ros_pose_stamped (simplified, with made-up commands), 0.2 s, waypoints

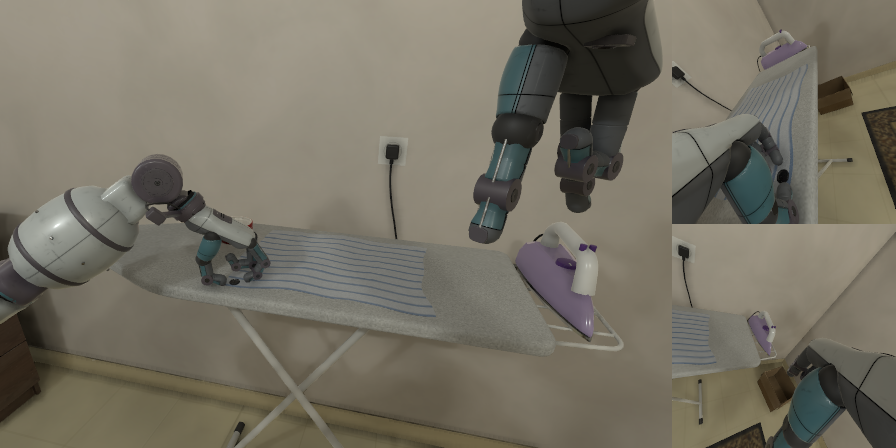R 641 47 1184, 0 0 -100, 100 0 0, 83, tips 21 -14 152, 22 126 154, 8 54 93. L 537 553 879, 0 -1 -100, -97 26 0, 17, tips 24 -32 133, 26 -85 134, 8 -54 93. Camera 352 -84 1267, 52 77 -37, 83 -55 4
right_pose: {position: {x: 0.6406, y: 0.0472, z: 1.1836}, orientation: {x: 0.707, y: 0.707, z: 0.001, w: 0.000}}
right_gripper: {position: 0.0834}
right_thumb: {thumb_x: 0.0214, thumb_y: -0.0138, thumb_z: 0.1518}
right_index: {index_x: 0.0219, index_y: 0.1255, index_z: 0.1541}
right_middle: {middle_x: 0.0084, middle_y: 0.0545, middle_z: 0.0931}
left_pose: {position: {x: 0.5371, y: 0.5526, z: 0.8785}, orientation: {x: 0.609, y: -0.793, z: 0.004, w: 0.003}}
left_gripper: {position: 0.0169}
left_thumb: {thumb_x: 0.0244, thumb_y: -0.0321, thumb_z: 0.1328}
left_index: {index_x: 0.0257, index_y: -0.0846, index_z: 0.1343}
left_middle: {middle_x: 0.0082, middle_y: -0.0543, middle_z: 0.0931}

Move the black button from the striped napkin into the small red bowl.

right_pose: {position: {x: 0.6412, y: 0.0477, z: 1.1833}, orientation: {x: 0.707, y: 0.707, z: 0.000, w: 0.000}}
right_gripper: {position: 0.0832}
right_thumb: {thumb_x: 0.0212, thumb_y: -0.0135, thumb_z: 0.1519}
right_index: {index_x: 0.0217, index_y: 0.1295, index_z: 0.1525}
right_middle: {middle_x: 0.0084, middle_y: 0.0548, middle_z: 0.0928}
left_pose: {position: {x: 0.5375, y: 0.5529, z: 0.8781}, orientation: {x: 0.609, y: -0.793, z: 0.002, w: 0.003}}
left_gripper: {position: 0.0172}
left_thumb: {thumb_x: 0.0244, thumb_y: -0.0321, thumb_z: 0.1329}
left_index: {index_x: 0.0258, index_y: -0.0844, index_z: 0.1360}
left_middle: {middle_x: 0.0082, middle_y: -0.0543, middle_z: 0.0933}
